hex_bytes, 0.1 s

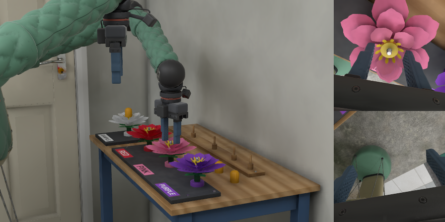R -122 203 1344, 0 100 0, 4 0 -100, 110. L 9 462 1699, -1 100 1, 65 1 -76, 46. Camera 565, 0 21 98, 100 1 0

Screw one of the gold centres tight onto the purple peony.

8008008008008008000007FD80D7CE800800800942
